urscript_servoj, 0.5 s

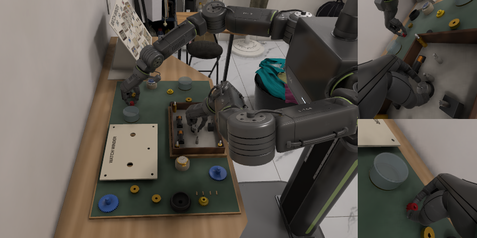R joints 87 36 -109 69 81 -34 23, 670 -196 844, 0 0 -100, 94 34 0, 6, tips 13 25 105, 13 51 106, 6 37 62, -8 34 55, -18 33 50. L joints 91 21 -112 119 40 -62 86, 431 -39 860, 0 0 -100, -86 50 0, 15, tips 13 -21 104, 13 -58 106, 6 -38 54, -8 -35 48, -18 -35 44. Torso joints 684. Base. Camera 552 685 1539, -6 -74 -67, -100 6 3
servoj([1.5185, 0.6200, -1.9007, 1.2098, 1.4096, -0.6009, 0.3961]) # right
rq_move(236) # right
set_thumb([0.013, 0.025, 0.105]) # right
set_index([0.013, 0.051, 0.106]) # right
set_middle([0.006, 0.037, 0.062]) # right
set_ring([-0.008, 0.034, 0.055]) # right
set_little([-0.018, 0.033, 0.050]) # right
servoj([1.5908, 0.3694, -1.9584, 2.0796, 0.6976, -1.0855, 1.5008]) # left
rq_move(209) # left
set_thumb([0.013, -0.021, 0.104]) # left
set_index([0.013, -0.058, 0.106]) # left
set_middle([0.006, -0.038, 0.054]) # left
set_ring([-0.008, -0.035, 0.048]) # left
set_little([-0.018, -0.035, 0.044]) # left
set_torso([0.684])
set_base([0.000, 0.000, 0.0000])

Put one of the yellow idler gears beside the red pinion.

servoj([1.5228, 0.6176, -1.9133, 1.2087, 1.4150, -0.5932, 0.3986]) # right
rq_move(255) # right
set_thumb([0.013, 0.033, 0.103]) # right
set_index([0.014, 0.043, 0.103]) # right
set_middle([0.006, 0.037, 0.059]) # right
set_ring([-0.008, 0.034, 0.052]) # right
set_little([-0.017, 0.033, 0.048]) # right
servoj([1.7687, 0.6829, -2.0296, 2.2308, 0.8569, -0.8366, 1.1461]) # left
rq_move(193) # left
set_thumb([0.013, -0.018, 0.104]) # left
set_index([0.013, -0.061, 0.106]) # left
set_middle([0.006, -0.037, 0.061]) # left
set_ring([-0.008, -0.034, 0.052]) # left
set_little([-0.018, -0.033, 0.047]) # left
set_torso([0.685])
set_base([0.000, 0.000, -0.0001])
